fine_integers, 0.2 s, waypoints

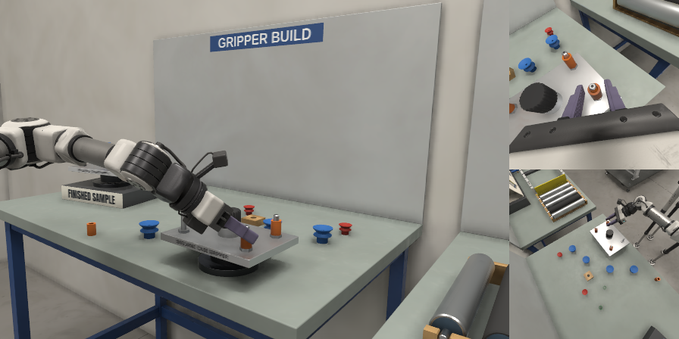R 722 -230 100, 71 -37 -60, -46 -89 0, 37. Base. Camera 167 -689 335, 77 61 -16, 62 -78 2
72189,-23010,10016,25604,-6201,12767,3715,0,0,0

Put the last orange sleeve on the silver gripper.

72054,-22932,10572,25610,-6195,12762,3716,7,3,0
